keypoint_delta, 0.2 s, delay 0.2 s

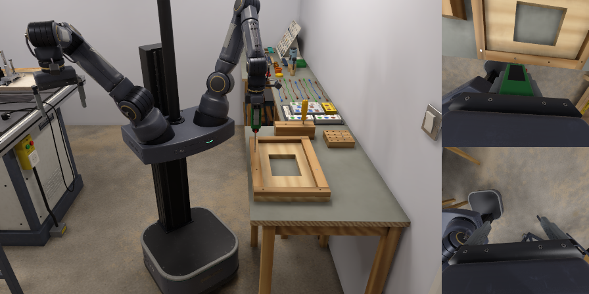R -500 410 991, 0 100 0, -83 0 -56, 110. L 133 605 1298, 1 100 0, -1 0 -100, 42. Base. Camera 810, -1 49 87, 100 2 0

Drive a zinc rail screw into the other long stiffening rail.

R501499500499501499499500499 L501512502498500509498501489 B500500500
